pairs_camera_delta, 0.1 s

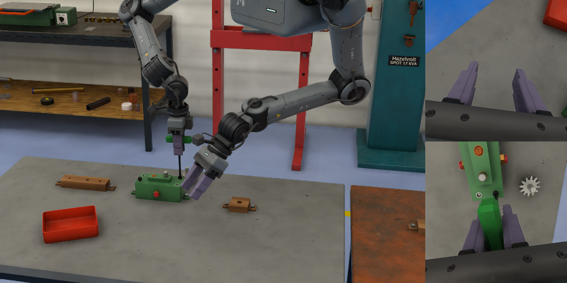R -108 26 1905, 1 91 41, 14 -41 90, 22. L -60 133 1634, -57 82 8, -42 -37 83, 52. Base. Camera 971, 0 -91 -41

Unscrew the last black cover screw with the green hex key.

R: position x=+0 y=+0 z=-1 rotation rx=+0.1 ry=+23.7 rz=+10.7 grip=-21 | L: position x=+0 y=+0 z=+0 rotation rx=+0.0 ry=+0.1 rz=+0.1 | base forward=+0 left=+0 turn_left=+0.0
